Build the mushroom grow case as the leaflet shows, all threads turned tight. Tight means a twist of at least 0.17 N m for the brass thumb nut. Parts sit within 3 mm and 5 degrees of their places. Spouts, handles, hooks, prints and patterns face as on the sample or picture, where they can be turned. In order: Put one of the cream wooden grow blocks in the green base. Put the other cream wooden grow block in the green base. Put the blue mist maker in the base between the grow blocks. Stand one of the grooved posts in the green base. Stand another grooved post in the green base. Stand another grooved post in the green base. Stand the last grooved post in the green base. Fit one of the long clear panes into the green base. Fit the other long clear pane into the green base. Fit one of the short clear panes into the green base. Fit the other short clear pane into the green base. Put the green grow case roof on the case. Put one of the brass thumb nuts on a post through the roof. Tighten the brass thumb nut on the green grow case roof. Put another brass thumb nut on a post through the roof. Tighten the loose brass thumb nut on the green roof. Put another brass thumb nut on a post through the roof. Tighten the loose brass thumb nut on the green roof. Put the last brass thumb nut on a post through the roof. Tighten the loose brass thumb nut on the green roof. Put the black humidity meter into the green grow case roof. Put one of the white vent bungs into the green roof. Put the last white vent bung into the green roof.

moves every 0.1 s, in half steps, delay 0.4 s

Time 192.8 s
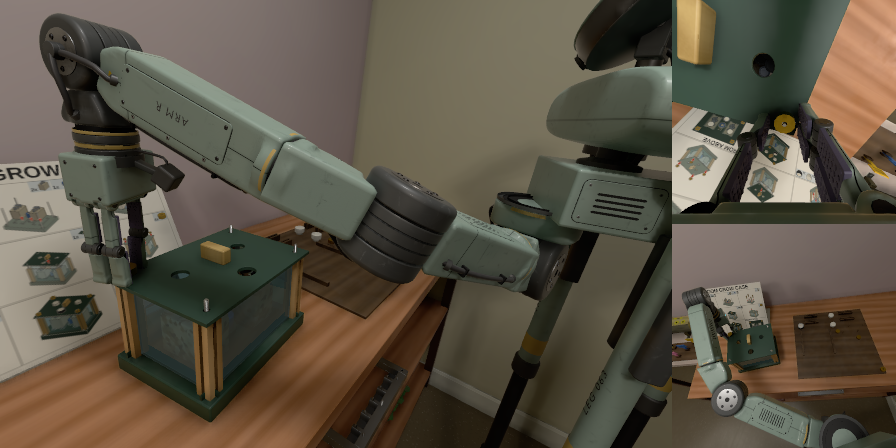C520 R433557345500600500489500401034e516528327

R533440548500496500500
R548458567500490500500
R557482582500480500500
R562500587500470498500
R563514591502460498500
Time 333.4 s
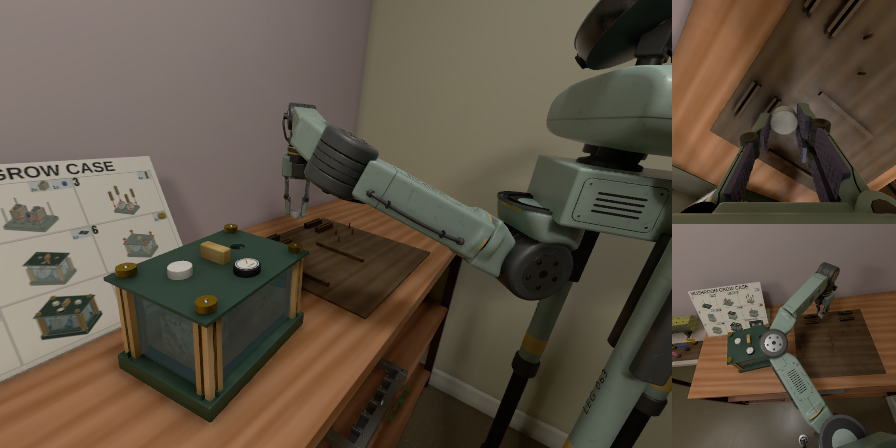C520 R476568458500600501600500508030e503520370

R484464399
R482464400
R480464400
R478464398
R478466398
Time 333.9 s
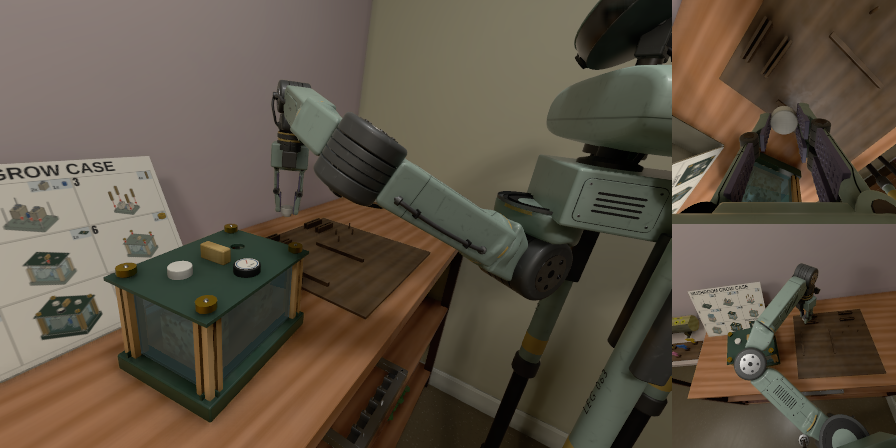C520 R473559434500600500600500509030e508516352

R478468398
R476470399498498500500
R476478399
R477488405
R479506416
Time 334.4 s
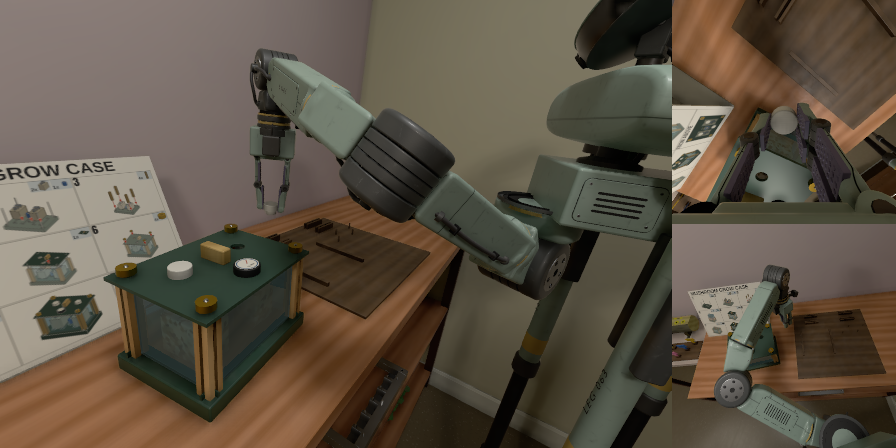C520 R468548404500600500600500509030e518515332

R485524434
R491534461
R497532484
R499518496
R500506500
